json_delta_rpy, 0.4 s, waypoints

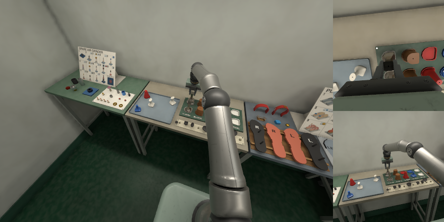R 747 221 104, 14 0 -99, -1 -100 0, 25. Base. Camera 7 176 707, 63 22 -75, 33 -94 0

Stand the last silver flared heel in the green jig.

{"arm": {"position": {"x": -1.6, "y": 1.2, "z": -9.0}, "rotation": {"roll": -0.2, "pitch": -0.1, "yaw": 0.3}, "grip": 0.00}, "base": {"forward": 0.0, "left": -0.2, "turn_left": 0.0}}
